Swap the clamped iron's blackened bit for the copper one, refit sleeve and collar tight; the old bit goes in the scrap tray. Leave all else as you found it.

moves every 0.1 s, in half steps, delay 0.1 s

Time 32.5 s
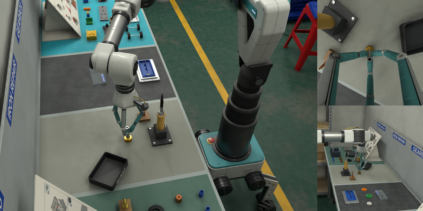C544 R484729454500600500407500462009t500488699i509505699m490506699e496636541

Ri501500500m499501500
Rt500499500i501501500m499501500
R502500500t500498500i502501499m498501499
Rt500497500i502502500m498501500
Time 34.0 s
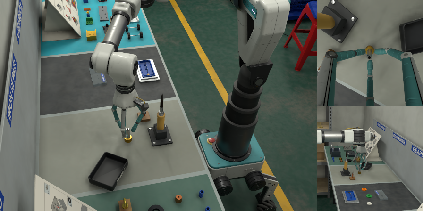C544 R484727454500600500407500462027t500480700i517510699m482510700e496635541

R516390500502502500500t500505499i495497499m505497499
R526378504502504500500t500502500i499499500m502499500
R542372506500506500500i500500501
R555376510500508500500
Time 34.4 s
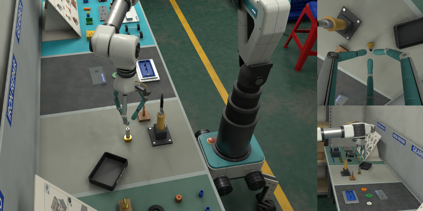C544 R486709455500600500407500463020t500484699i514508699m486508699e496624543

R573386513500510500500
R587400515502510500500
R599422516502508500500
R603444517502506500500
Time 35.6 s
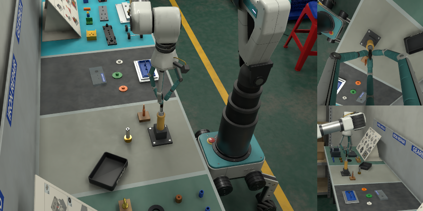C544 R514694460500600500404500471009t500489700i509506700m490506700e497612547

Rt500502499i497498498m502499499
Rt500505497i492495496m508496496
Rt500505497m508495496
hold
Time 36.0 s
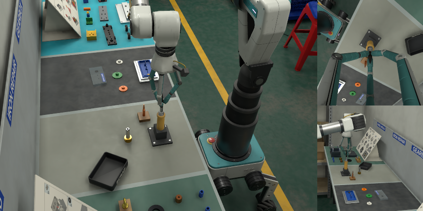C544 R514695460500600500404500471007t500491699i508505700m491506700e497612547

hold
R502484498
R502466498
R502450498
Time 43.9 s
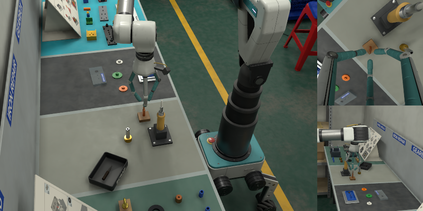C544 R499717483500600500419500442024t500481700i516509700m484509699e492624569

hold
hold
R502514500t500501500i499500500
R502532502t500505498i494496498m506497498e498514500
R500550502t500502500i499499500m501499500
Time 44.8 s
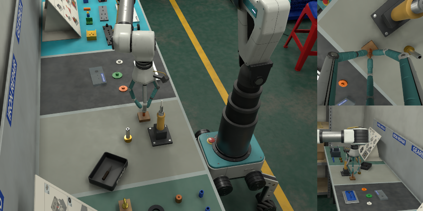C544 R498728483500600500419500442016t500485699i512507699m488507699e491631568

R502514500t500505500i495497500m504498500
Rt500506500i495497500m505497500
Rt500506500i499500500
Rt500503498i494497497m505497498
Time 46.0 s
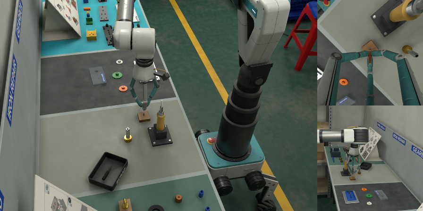C544 R499719483500600500419500442007t500490699i508504700m491505700e492624569

R523382469
R530386460
R535392451m506497498
R543404438m507497497
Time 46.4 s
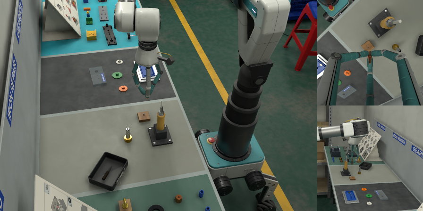C544 R502702478500600500419500442007t500490699i508504700m491505700e493615566

R549416430
R551440427t500504498i494496497m506496497
R548464432i493496497
R536494449t500505499
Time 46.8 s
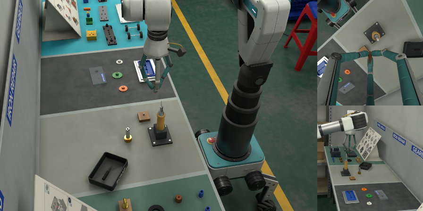C544 R510686466500600500419500442006t500490699i508504699m491505699e497608551

R523512467t500505499
R512516484m507496498
hold
hold
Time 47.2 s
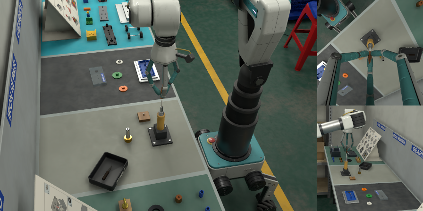C544 R514687460500600500419500442006t500490699i508504699m491505699e498609547

hold
hold
R502502498
R502506498
R502508498
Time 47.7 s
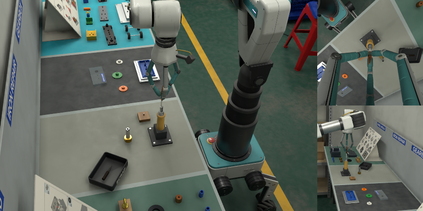C544 R514688460500600500419500442006t500490699i508504699m491505699e498609547

R502508498
R502508498
R502510498e498500502
R502512498
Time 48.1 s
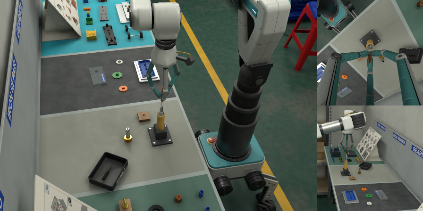C544 R514689460500600500419500442006t500490699i508504699m491505699e498610547

R502514498
R502510498
hold
hold
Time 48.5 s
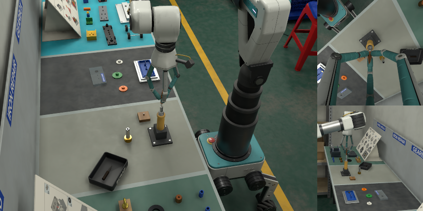C544 R514692460500600500419500442006t500490699i508504699m491505699e498610547

hold
R502508498
R502516498
R502524498m507495497
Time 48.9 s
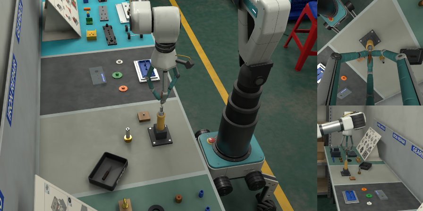C544 R514692460500600500419500442006t500490699i508504699m491505699e498610547

R502522498t500504499i495498499m505496498
R502516498t500501499i498499499m502499499
R502508498t500499500i501500500m500501500
Rt500499500i501500500m499501500
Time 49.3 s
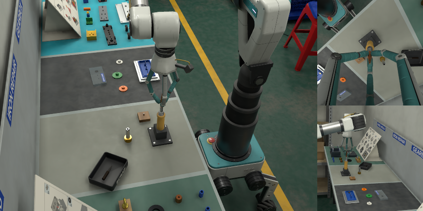C544 R514696460500600500419500442007t500489699i508504700m491505700e497613546

Rt500498500i502501500m498501500
Rt500497500i502501500m498501500
Rt500495500i506504500m495503500
Rt500494500i507504500m494503500
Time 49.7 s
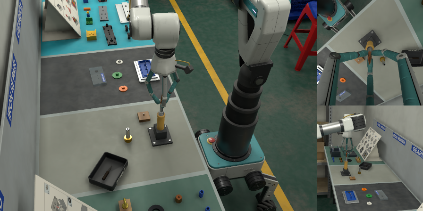C544 R514697460500600500419500442013t500486699i510506700m488507700e497613546

hold
Rm498501500
hold
hold
R502480500t500499500i501501500m499501500
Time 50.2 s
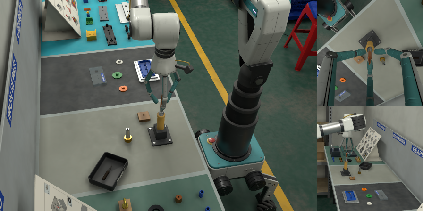C544 R514697460500600500419500442025t500481699i517509700m483509700e497613546

R502460500
R502436500t500499500
R500426500
R482436495500502500500
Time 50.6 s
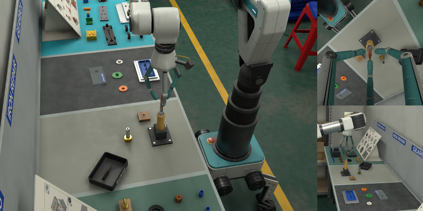C544 R514689460500600500419500442028t500480699i518510700m482510700e498608547

R463460493500504500500
R433498486500508500500
R412530481500510500500
R406560480502510500500e494540487
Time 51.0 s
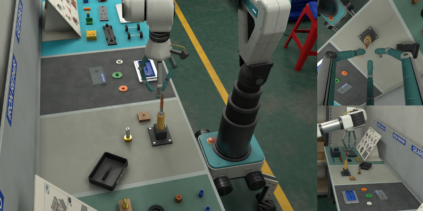C544 R508683459500600500418500443028t500480699i518510700m482510700e498608548

R410580481500510502500
R423596485500510502500
R437608487500512502500
R455614491500512502500
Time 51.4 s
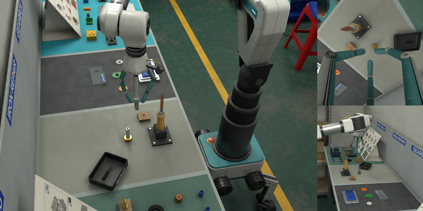C544 R490699456501600500414501450028t500480699i518510700m482510700e497619544

R471610494500512502500
R484592496500510502500
R494566497500508502500
R500538498
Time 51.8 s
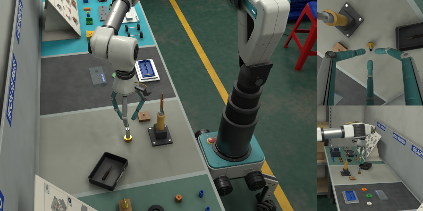C544 R484717455500600500410501456028t500480699i518510700m482510700e496629541

hold
hold
hold
R502514498i499499500m501499500
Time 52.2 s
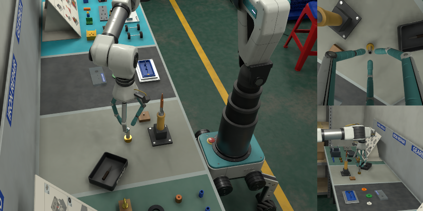C544 R484721455500600500410500457028t500480699i518510700m482510700e496630541

R502532498t500504499i493496498m506496498
R502546498t500502500i498499500m502499500
R502546498t500504500i496498500m504498500
R502530498t500503501i497498501
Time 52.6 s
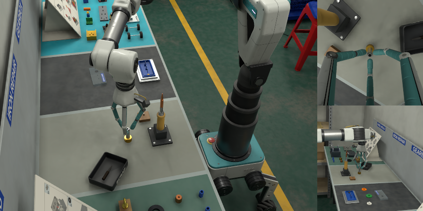C544 R484727455500600500410500457020t500483699i514508699m486508699e496634541

R502514498t500504500i496498500m504498500
Rt500505500i496498500m504498500
Rt500505500i495497500m504498500
Rt500499500i499500500m499500500
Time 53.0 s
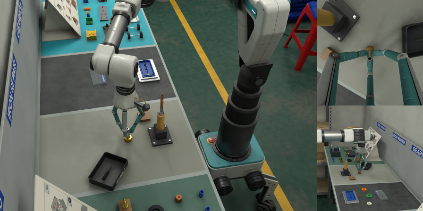C544 R484729455500600500410500457012t500487700i510506700m490506699e496635540

Rt500504498i495497497m505497498
R502496500t500508497i490494495m511494496
R502486498t500509497m511494496
R502472498
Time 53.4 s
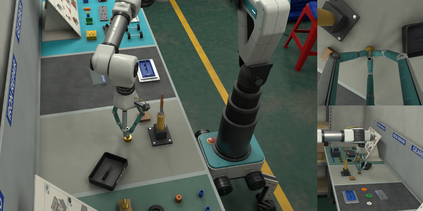C544 R484729455500600500410500457009t500488699i509505699m491506699e496635541

R504454499
R504438501t500507498m509493496
R506414501e503448508
R510394499
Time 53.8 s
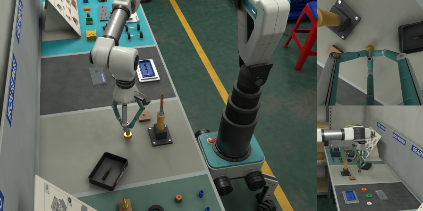C544 R485719455500600500410500457009t500488699i509505699m490506699e496629542

R518380499
R526378502
R530378504
R540378506
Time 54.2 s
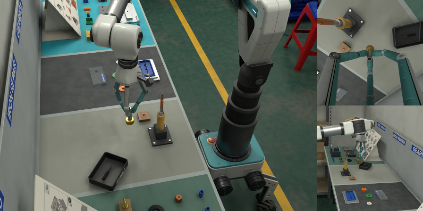C544 R488698455500600500410500457009t500488699i509505699m490506699e497617544

R549380507
R561386509500496500500
R571396510500482500500
R583408512502464498500
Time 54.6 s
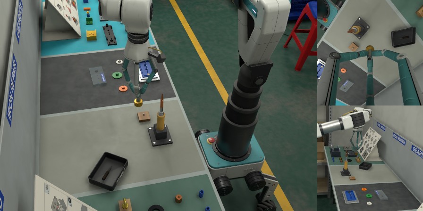C544 R498678457499600499411499454009t500488699i509505699m490506699e499606546

R587430515502452498500e513460506
R583456514502448498500
R565488509500448500500
R544510506500450500500
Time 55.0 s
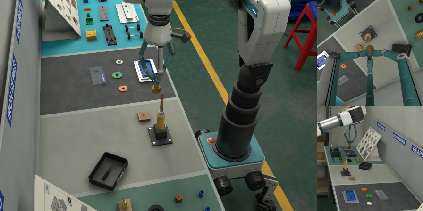C544 R510669459500600500426500432009t500488699i509505699m490506699e501601547

R522516501500466498500
hold
R504502499
R504500499500498500500
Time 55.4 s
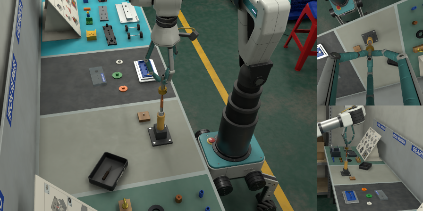C544 R514671460500600500440500420009t500488699i509505699m490506699e500602548

hold
hold
hold
hold
R500516498
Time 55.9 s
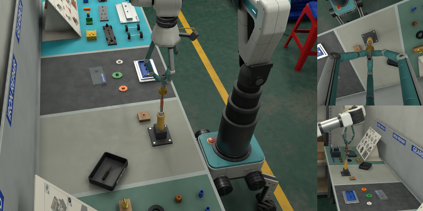C544 R514671460500600500441500419009t500488699i509505699m490506699e500603548

R500534498500502500500
R500554498
R502562500500504500500
R502566500
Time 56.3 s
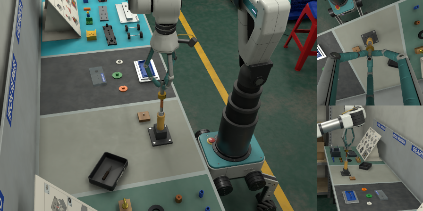C544 R514680460500600500440500420009t500488699i509505699m490506699e499607548

R502568498
R502568498500502502500t500506498i494495498m509494496
R504566499500504502500t500505498i495496498m507495497e493530495
R504552499e495524495
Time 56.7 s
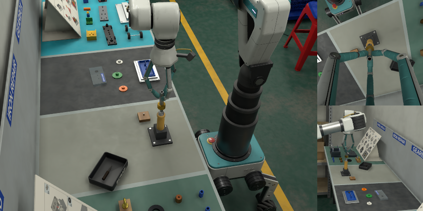C544 R514690460500600500439500421009t500488699i509505699m491506699e497612547

R502538498t500504499i496497499m505497498e496518497
R502520498t500502500i498499500m502499500e498510498
Rt500499500i500501500m499500500
Rt500499500i501501500m499500500
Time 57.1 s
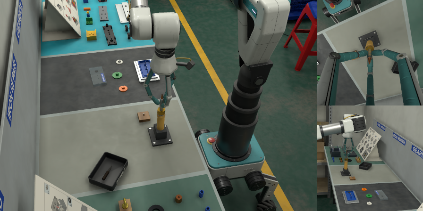C544 R514697460500600500438499422011t500487699i510505700m490506699e497614547

Rt500498500i502501500m499501500
Rt500498500i502501500m498501500
Rt500495500i506503500m495503500
Rt500493500i508504500m492504500
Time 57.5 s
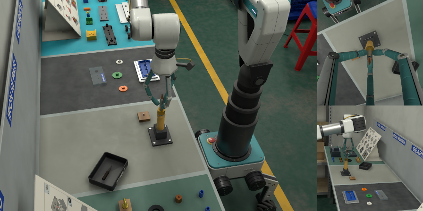C544 R514697460500600500438499422018t500483699i513507700m487508699e497615547

Ri506504500
hold
hold
hold
R502510498500496500500t500497500i503501500m498501500
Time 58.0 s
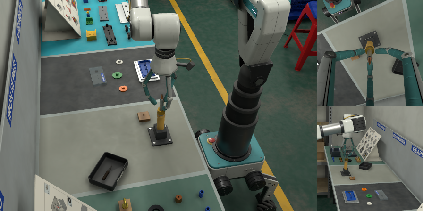C544 R514697460500600500438499422031t500478699i519511700m481511699e497615547

R502522498500492500500m497502500
R502534500502488500500i502501500
R502538500502486500500t500503500i496498500m503498500
R502538498500486500500t500505500i495497500
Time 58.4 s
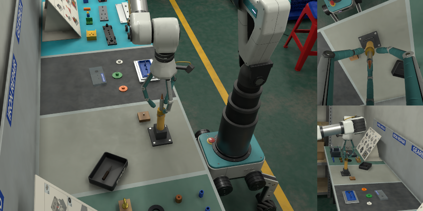C544 R514702460500600500443500418035t500476699i521512700m479512700e496618546

R502534498500488500500t500505500i495497500m504498500
R502522498500492500500t500505500i496498500m504498500
Rt500501500m502499500
Rt500507498i489494496m509495497
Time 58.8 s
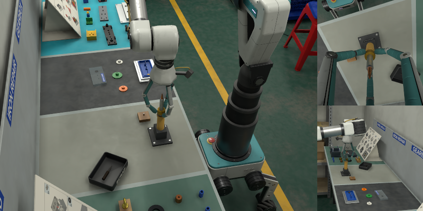C544 R514707460500600500448500415026t500481700i517509700m483510700e496620546

Rt500513496i483490493m516491494
Rt500516494i479488491m519489492
R502500498t500516494i478488491m520489492
R502502498500502500500
R502504498500506500500
R502504498500516500500t500516494i477487490m521489491
